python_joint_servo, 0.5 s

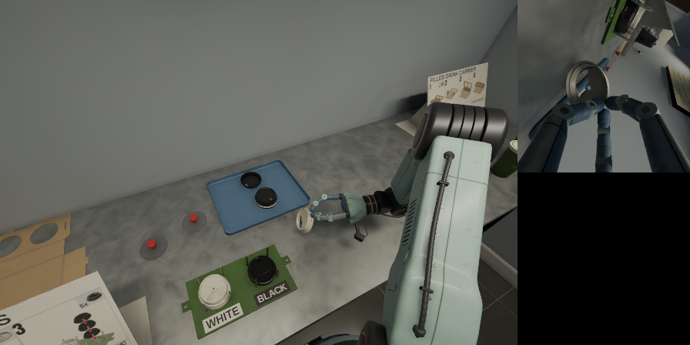R joints 53 52 106 61 90 -167, 353 -161 79, 39 89 -24, 10 21 97, 4, tips 0 -8 146, 10 5 145, -10 6 146. Torso joints 282. Base. Camera 45 176 685, 64 -30 -71, -42 -91 0
arm.servo_j([0.917, 0.900, 1.851, 1.065, 1.573, -2.906])
arm.gripper.move(0.004)
arm.move_thumb(0.000, -0.008, 0.146)
arm.move_index(0.010, 0.005, 0.145)
arm.move_middle(-0.010, 0.006, 0.146)
torso.move(0.282)
base.move(0.000, 0.000, 0.000)

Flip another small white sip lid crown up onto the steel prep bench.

arm.servo_j([0.978, 0.957, 1.768, 1.011, 1.607, -2.897])
arm.gripper.move(0.010)
arm.move_thumb(0.000, -0.011, 0.146)
arm.move_index(0.013, 0.007, 0.146)
arm.move_middle(-0.013, 0.008, 0.146)
